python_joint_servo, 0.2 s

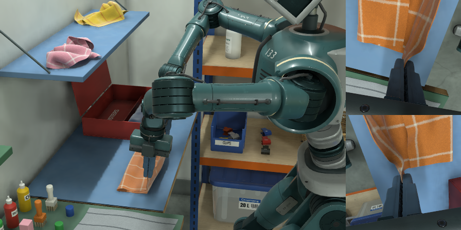R joints 102 30 -122 107 -93 61 -15, 437 -121 72, 8 -1 -100, 100 1 8, 2. L joints 102 33 -122 109 -95 61 -14, 435 135 74, 10 0 -99, -99 0 -10, 2. Torso joints 379. Base. Camera 150 1269 799, 17 -89 -42, -98 -19 0
right.servo_j([1.777, 0.516, -2.137, 1.861, -1.616, 1.064, -0.257])
right.gripper.move(0.002)
left.servo_j([1.773, 0.575, -2.130, 1.901, -1.660, 1.069, -0.243])
left.gripper.move(0.002)
torso.move(0.379)
base.move(0.000, 0.000, 0.000)

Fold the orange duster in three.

right.servo_j([1.739, 0.486, -2.090, 1.694, -1.427, 1.141, -0.455])
right.gripper.move(0.000)
left.servo_j([1.740, 0.537, -2.086, 1.733, -1.461, 1.144, -0.440])
left.gripper.move(0.000)
